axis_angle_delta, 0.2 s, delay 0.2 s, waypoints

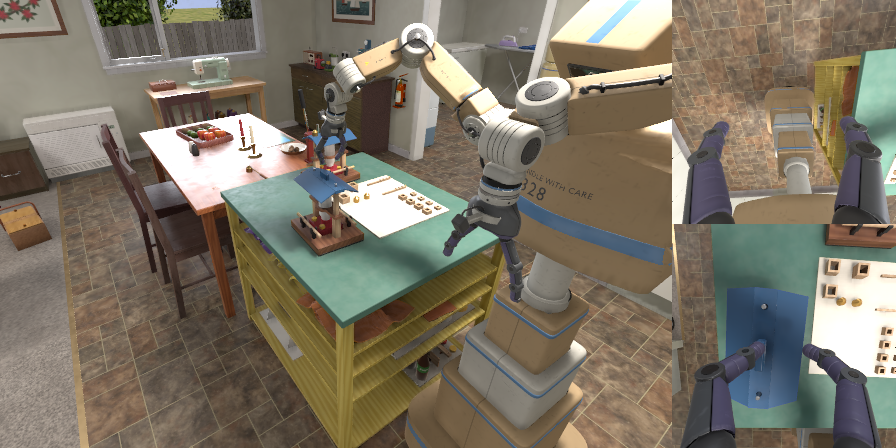R 287 -677 290, 0 -25 -97, -100 -3 1, 44, tips 0 -31 146, 0 30 147. L 408 42 344, 0 0 -100, 0 -100 0, 126, tips 0 75 146, 0 -74 147. Base. Camera 892 342 768, -44 -72 -53, -85 53 -2

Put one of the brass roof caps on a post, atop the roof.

right position: -8.0 -4.6 -4.7; rotation: -0.11 0.03 0.99 3.5; gripper: 4.5; thumb: 0.0 -0.1 0.0; index: 0.0 0.0 0.0
left position: -0.1 -0.1 0.0; rotation: -0.02 -1.00 0.07 0.1
base: 0.0 0.0 0.0
